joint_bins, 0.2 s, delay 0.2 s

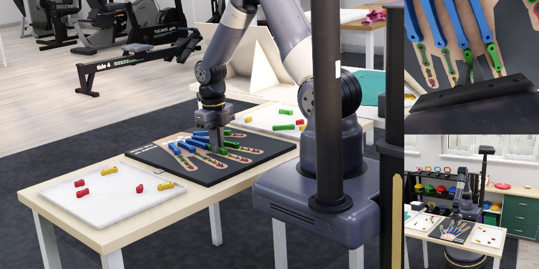R joints -5 37 105 0 38 3, 436 34 827, 0 0 -100, 3 -100 0, 10. Torso joints 470. Base. Camera -728 968 1375, 75 -57 -32, -63 -77 -10

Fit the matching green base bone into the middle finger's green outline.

128 128 128 128 128 128 58 128 128 128 128
